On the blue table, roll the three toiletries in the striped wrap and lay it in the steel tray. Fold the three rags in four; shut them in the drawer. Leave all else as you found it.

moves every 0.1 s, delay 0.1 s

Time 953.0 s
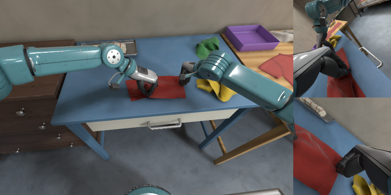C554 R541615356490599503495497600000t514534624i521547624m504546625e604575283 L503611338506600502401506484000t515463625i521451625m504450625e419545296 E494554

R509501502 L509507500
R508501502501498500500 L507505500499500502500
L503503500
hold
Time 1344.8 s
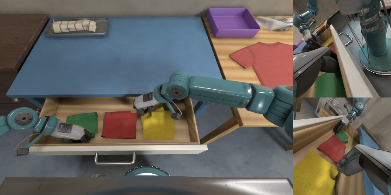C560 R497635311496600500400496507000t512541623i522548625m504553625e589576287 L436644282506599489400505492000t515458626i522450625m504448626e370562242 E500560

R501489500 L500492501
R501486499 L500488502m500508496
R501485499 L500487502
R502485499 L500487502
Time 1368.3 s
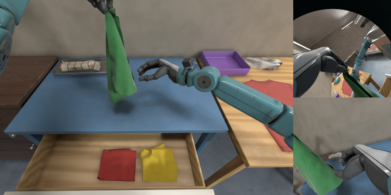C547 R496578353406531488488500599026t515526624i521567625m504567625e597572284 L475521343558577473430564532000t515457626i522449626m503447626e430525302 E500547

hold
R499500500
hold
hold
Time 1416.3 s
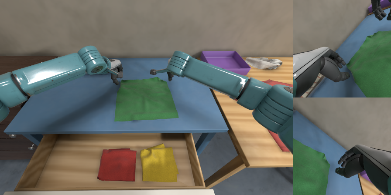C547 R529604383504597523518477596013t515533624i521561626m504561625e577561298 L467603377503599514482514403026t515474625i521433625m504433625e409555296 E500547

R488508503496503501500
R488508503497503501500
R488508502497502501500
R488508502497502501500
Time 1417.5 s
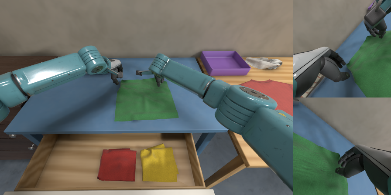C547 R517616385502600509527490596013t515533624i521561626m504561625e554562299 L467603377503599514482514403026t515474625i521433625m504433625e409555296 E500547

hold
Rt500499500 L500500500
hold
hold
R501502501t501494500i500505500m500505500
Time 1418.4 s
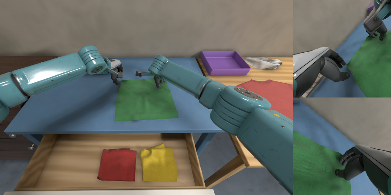C547 R517618386502600509527491596031t515525624i521571626m504571625e552562299 L467603377503599514482514403026t515474625i521433625m504433625e409555296 E500547

R500504501t501467496i500516500m500516500
R501504501t500475496m500510500
R500503501500500500500 L500500500
R500502502t499496499
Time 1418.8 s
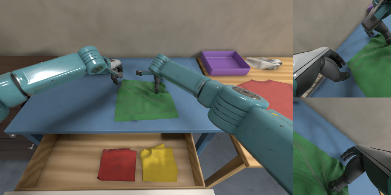C547 R517618387502600507527493596088t516488621i521591626m504591626e550562299 L467603377503599514482514403026t515474625i521433625m504433625e409555296 E500547

R500501502500500500500t499501501
R501502502t499505502
R501502502500500500500t500510502
R501503502t500513502
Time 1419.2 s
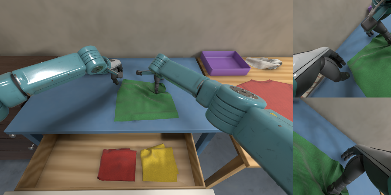C547 R517619387501600507527493596092t515485621i521592626m504592626e549561299 L467603377503599514482514403026t515474625i521433625m504433625e409555296 E500547

R501504502500500500500
R501504502t499508501
R502504503
Rt499505501
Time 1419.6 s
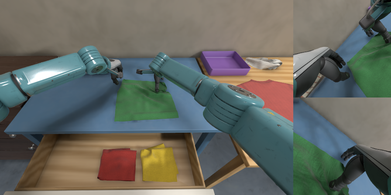C547 R517618388501600505527495596082t515495622i521592626m504592626e547560299 L467603377503599514482514403026t515474625i521433625m504433625e409555296 E500547

R502503503501500499500
Rt500505501
R501503503
R501504503500500500500t500504500
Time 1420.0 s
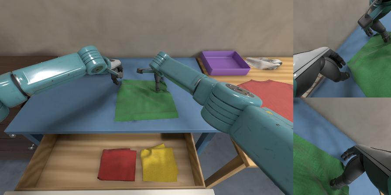C547 R517618389501600505526495596079t515498623i521592626m504592626e546559299 L467603377503599514482514403026t515474625i521433625m504433625e409555296 E500547

R501503503t500504500
R501503502
R502503502t500503500
R502503503t500503500
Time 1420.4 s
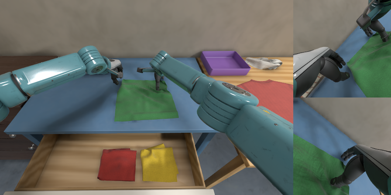C547 R518618389500600504526496596076t515501624i521592626m504592626e543558299 L467603377503599514482514403026t515474625i521433625m504433625e409555296 E500547

hold
hold
R501504501t501502501
hold
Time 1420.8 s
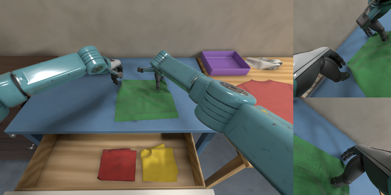C547 R518618390500600504526496596075t515502624i521592626m504592626e541557299 L467603377503599514482514403026t515474625i521433625m504433625e409555296 E500547

hold
R500504501
hold
hold
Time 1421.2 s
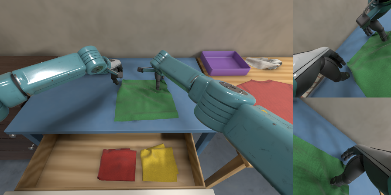C547 R518618390500600504526496596075t515502624i521592626m504592626e541557298 L467603377503599514482514403026t515474625i521433625m504433625e409555296 E500547

hold
R501501500501499500500t501507500i500496500m500495500 L500501499499499500500t500505500i500495500m500494500
R502497498501498499500t500512500i500491500m500489500 L500501498499498500500t500509500i500491500m500491500
R504492495501496499500t500512500i500490500m500488500 L501500497499498500500
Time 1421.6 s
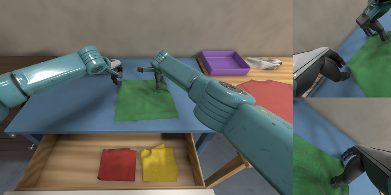C547 R518618390500600504526496597073t515504624i521591626m504591626e542558299 L467603377503599513483513402028t515475625i521431625m504432625e409555296 E500547

R504487492502495499500t500509500i500490500m500489500 L500500495499497500500
R505485491502495500500t500503500i500496500m500495500 L500501494498497501500
R504485491501495500500t500502500i500495500m500497500 L500502494498497501500
R505488490500494500500i500498500 L501502494498497500500
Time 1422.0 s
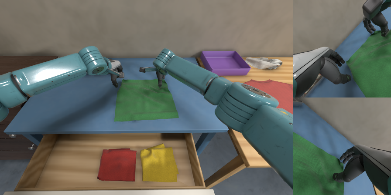C547 R520613387501600506520493598048t515516624i521580626m504578626e557561300 L467603375502599512487512402043t515482625i521424625m504424625e409555296 E500547

R505492488500494500500t500507499i500494499m500496499 L500504493498496500500
R506497486500494500500t500501500i500498500m500499500 L501505492498495500500
R506500485499494500500 L501506491498495500500
R507501485499495500500i500501500 L501506491498496500500
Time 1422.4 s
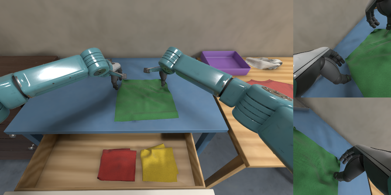C547 R522610382501600507511493599040t515519624i521575625m504575625e568562299 L467605372501600509492509401043t515482625i521424625m504424625e409555295 E500547

R506502484499495500500m500501500 L501506491498496500500
R506502484498494500500 L501506491498495500500
R507502484498494500500e520500495 L501506491498495500500
R507502484499495500500 L501506491498495500500
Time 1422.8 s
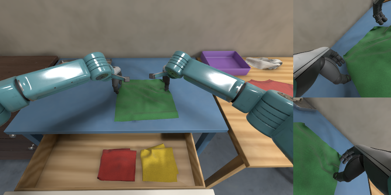C547 R524610375500600506503494600044t515517624i521576625m504576625e577564297 L468607368501600506499506400043t515482625i521424625m504424625e409557295 E500547

R506502484499495500500 L501506492498496500500
R505501487499495500500 L501506493499497501500
R504501491499497500500 L501504495499497501500
L501502497
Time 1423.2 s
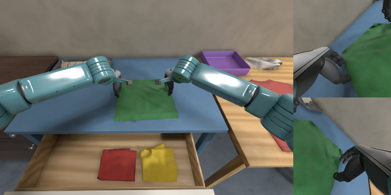C547 R527611369500600505495495600044t515517624i521576625m504576625e584565294 L468610364500600504505504400043t515482625i521424625m504424625e409558295 E500547

hold
R500500500
hold
R500500500500499500500
R500502500 L500502500
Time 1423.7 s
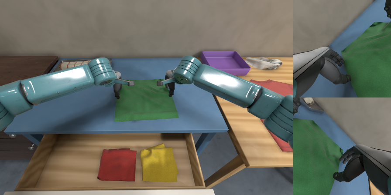C547 R527611367500600504494496600044t515517624i521576625m504576625e585565294 L468610364499600503507503400043t515482625i521424625m504424625e410559295 E500547

R499504500 L500505500
R499506500 L500508500
R498508500499499501500 L500509501e500501500
R498509501 L500510501e501501500
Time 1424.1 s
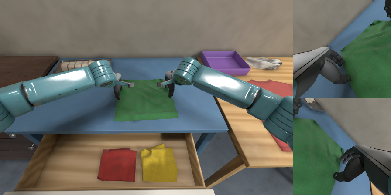C547 R527613367500600504493496600044t515517624i521576625m504576625e585566293 L468612364499600503507503400043t515482625i521424625m504424625e410560295 E500547

R499510501500499500500 L501510501
R499509500 L501511500500500499500
R498509500500499500500 L500511500
R498507500 L499508500
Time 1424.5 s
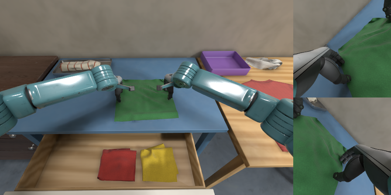C547 R526617368500600504492496600044t515517624i521576625m504576625e584567293 L469617364500600503507503400043t515482625i521424625m504424625e411561295 E500547

R499505500 L500505500
R499503500 L500504500
hold
hold
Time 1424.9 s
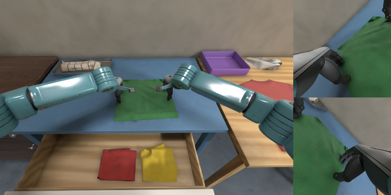C547 R526618368500600504491496600044t514517624i521576625m504576625e583568293 L468618364500600503507503400044t515483624i521424625m504424625e411562295 E500547

Rt501500500
hold
Lt501500500
Rt501503500i500497500m500497500 Lt501496500i500503500m500503500
R500503500t501505500i500495500m500495500 Lt501494500i500505500m500505500
R500504501i500495500m500495500 L500503501m500505500
Rt501504500i500495500m500495500 Li500505500m500505500
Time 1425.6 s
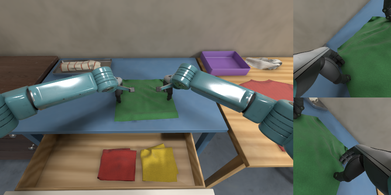C547 R526618368499600503491497600038t514519624i521572625m504573625e583568293 L468618364500600503507503400038t515480624i521427625m504428625e411562295 E500547

R501505501t501504500i500495500m500495500 Lt500495500i500505500m500505500
Rt501504500i500495500m500495500 Li500505500m500505500
Rt501504500i500495500m500495500 L499504500t500495500i500505500m500505500
Rt500505500i500495500m500495500 Lt501495500i500505500m500505500
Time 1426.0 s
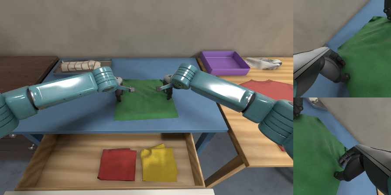C547 R526618368499600503491497600030t515521624i521567626m504567625e583568293 L469618365500600503507503400028t514477625i521433625m504434625e411562295 E500547

Ri500494500m500495500 Lt501494500i500505500m500505500
Rt500505500i500494500m500495500 Lt501494500i500505500m500505500
R501506500t501506500i500494500m500495500 Lt500494500i500505500m500505500
Ri500494500m500495500 Lt500494500i500505500m500505500
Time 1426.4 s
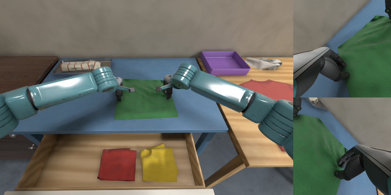C547 R526618368499600503491497600021t515524624i521560626m504560625e583568293 L469618364500600503507503400017t515472625i521439625m504440625e411562295 E500547

Rt501506500i500493500m500495500 L499503501t500494500i500505500m500505500
Rt500506500i500493500m500495500 Lt501493500i500505500m500505500
Rt500506500i500492499m500494500 Lt501493500i500506500m500505500
Rt500506500i500492498m500494500 L499504501t501493500i500506500m500505500
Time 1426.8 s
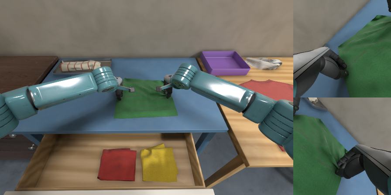C547 R526618368499600504491496600009t515530625i521554627m504554626e583568293 L469618364500600503507503400004t515465625i521445626m504446625e411562295 E500547

R501505499t500507500m500494500 Lt500493499i500506499m500506500
Rt500504499i500497499m500497499 Lt500492499i500505498
R501506500t501509497i499493497m500496498 Lt500492500i500504499m500504500
Rt501516495i498490496m501494497
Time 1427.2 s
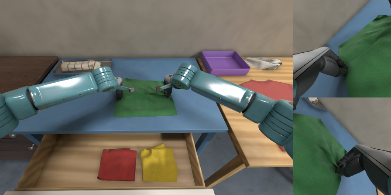C547 R526618368499600504491496600003t515532625i522549625m504550626e583568293 L469618365500600503507503400000t515461626i521451625m504452626e411562295 E500547

Rt502520494i498489495m501493497 L499504500t501493498i500502500m500502499
Rm501494497 Lt501487496i499508497m500504498
Lt502482494i498512496m501505497
Lt502480493i498512495m501505497
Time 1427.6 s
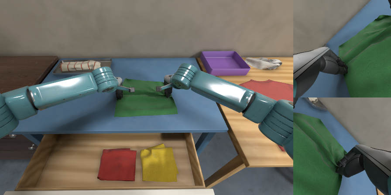C547 R526618368499600504491496600000t515534625i520548625m504549626e583568293 L469618364500600503507503400000t514459626i522451625m504454626e411562295 E500547

hold
R500506500
L499504501
R500505500
hold
R500506501 L498504502
hold
R500505501
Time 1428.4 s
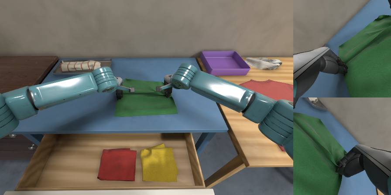C547 R526618368499600504491496600000t515534625i520548625m504549626e583568293 L469618365500600503507503400000t514457625i521451625m504454625e411562295 E500547

L499504501
hold
L499504501
R500505501
L499504502
hold
R501506502
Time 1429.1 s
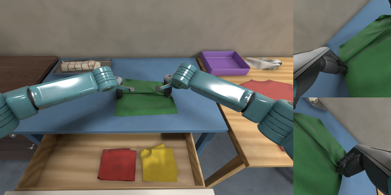C547 R526618369499600504491496600000t515534625i520548625m504549626e583568294 L468618365500600503507503400000t514457625i521451625m504454625e411562295 E500547

hold
R501505501
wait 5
L499503501
R501504500 L499502501
R501503500 L499500501
R501502500 L499497500
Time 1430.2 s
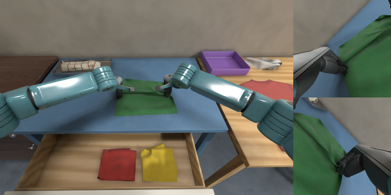C547 R526618369499600504491496600000t515534625i520548625m505549626e583568294 L468618365500600503507503400000t514457625i521451625m504454625e411562295 E500547

R501501500 L500495500
L500494500
R500500500 L500496501
L500497501
